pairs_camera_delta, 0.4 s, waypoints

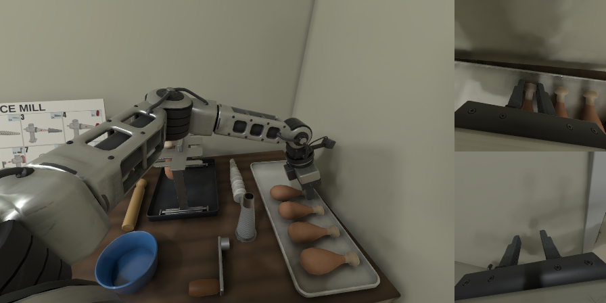R 279 -33 -135, 83 18 53, 27 70 -66, 40. L 239 119 541, 37 78 50, 3 53 -85, 25. Base. Head 36 32. Camera 412, 0 -85 -53

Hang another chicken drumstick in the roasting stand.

R: position x=+0 y=+0 z=+0 | L: position x=-53 y=-115 z=-79 rotation rx=+1.6 ry=+0.2 rz=-0.9 grip=-2 | base forward=+0 left=+0 turn_left=+0.0
